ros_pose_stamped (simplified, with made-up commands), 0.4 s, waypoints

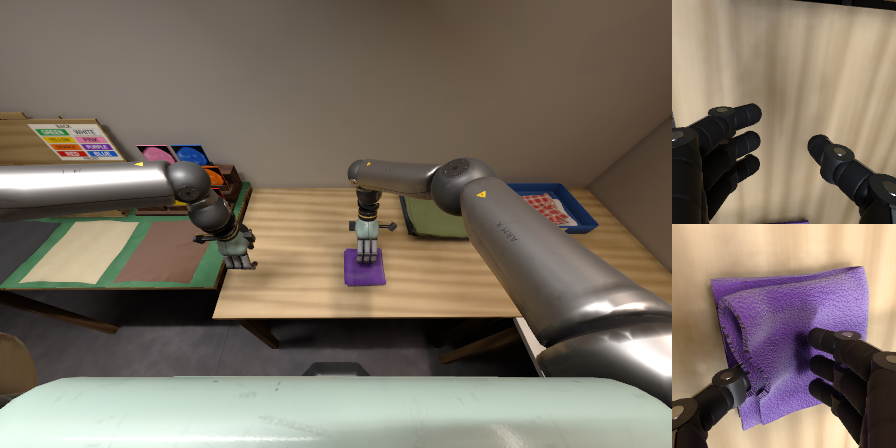R 528 -100 801, -39 -1 -92, -92 0 39, 39, tips 0 -29 145, 23 27 146, 0 27 147, -23 27 147. L 469 264 903, 14 0 -99, 99 -1 14, 36, tips 0 28 145, 23 -26 147, 0 -26 146, -23 -26 147. Base. Head 0 52. Camera 131 2 1489, 61 0 -79, 0 -100 0
right_pose: {position: {x: 0.5281, y: -0.0995, z: 0.8011}, orientation: {x: 0.692, y: -0.693, z: -0.139, w: 0.145}}
right_gripper: {position: 0.0388}
right_thumb: {thumb_x: 0.0000, thumb_y: -0.0291, thumb_z: 0.1448}
right_index: {index_x: 0.0230, index_y: 0.0266, index_z: 0.1464}
right_middle: {middle_x: 0.0000, middle_y: 0.0274, middle_z: 0.1467}
right_ring: {ring_x: -0.0230, ring_y: 0.0266, ring_z: 0.1467}
left_pose: {position: {x: 0.4690, y: 0.2640, z: 0.9028}, orientation: {x: 0.710, y: 0.701, z: 0.049, w: 0.050}}
left_gripper: {position: 0.0365}
left_thumb: {thumb_x: 0.0000, thumb_y: 0.0279, thumb_z: 0.1448}
left_index: {index_x: 0.0230, index_y: -0.0259, index_z: 0.1467}
left_middle: {middle_x: 0.0000, middle_y: -0.0262, middle_z: 0.1465}
left_ring: {ring_x: -0.0230, ring_y: -0.0263, ring_z: 0.1466}
base: {forward: 0.0000, left: 0.0000, turn_left: 0.000}
head: {pan: 0.001, tilt: 0.908}

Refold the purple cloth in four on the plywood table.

right_pose: {position: {x: 0.5640, y: -0.1001, z: 0.8046}, orientation: {x: 0.699, y: -0.700, z: -0.100, w: 0.105}}
right_gripper: {position: 0.0386}
right_thumb: {thumb_x: 0.0000, thumb_y: -0.0287, thumb_z: 0.1447}
right_index: {index_x: 0.0230, index_y: 0.0272, index_z: 0.1462}
right_middle: {middle_x: 0.0000, middle_y: 0.0272, middle_z: 0.1468}
right_ring: {ring_x: -0.0230, ring_y: 0.0268, ring_z: 0.1467}
left_pose: {position: {x: 0.4691, y: 0.2641, z: 0.9028}, orientation: {x: 0.710, y: 0.701, z: 0.049, w: 0.050}}
left_gripper: {position: 0.0361}
left_thumb: {thumb_x: 0.0000, thumb_y: 0.0276, thumb_z: 0.1447}
left_index: {index_x: 0.0230, index_y: -0.0262, index_z: 0.1467}
left_middle: {middle_x: 0.0000, middle_y: -0.0270, middle_z: 0.1465}
left_ring: {ring_x: -0.0230, ring_y: -0.0264, ring_z: 0.1465}
base: {forward: 0.0002, left: 0.0000, turn_left: 0.000}
